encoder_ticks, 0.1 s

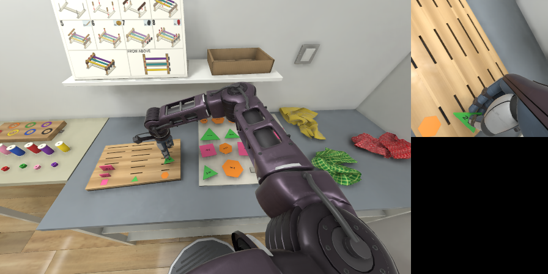R joints 93 25 -109 90 -98 71 -110, 503 -54 75, -46 -1 -89, 89 -7 -46, 0, tips 13 33 104, 20 45 105, 6 45 105, -9 36 47, -18 35 43. Torso joints 640. Base. Head -28 47. Camera 122 -40 561, 60 -32 -73, -47 -88 0
3103,2335,813,3071,936,2856,798,0,13,33,104,20,45,105,6,45,105,-9,36,47,-18,35,43,640,0,0,2048,1729,2582

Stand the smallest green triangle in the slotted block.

3146,2191,747,2976,983,2837,872,0,13,36,103,19,43,105,5,42,104,-9,36,48,-18,35,44,640,0,0,2048,1728,2582
